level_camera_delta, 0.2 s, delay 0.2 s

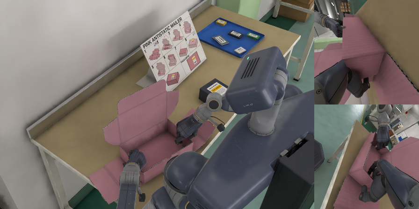R 129 1205 1017, -11 98 17, -85 0 -53, 23, tips 17 19 107, 17 69 107, 6 45 71, -10 41 60, -22 40 55. L -110 1213 909, -53 61 58, -74 0 -67, 0, tips 14 -36 107, 19 -50 108, 7 -46 60, -10 -43 56, -22 -42 51. Base. Camera 1241, 0 69 72, 100 -1 0

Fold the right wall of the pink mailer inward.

R500497500500500500497t500503500i500502500m500498504r500499505l500500503 L499507499499500499500t508476482i505519482m500502504r500501500l501500500 B500500500
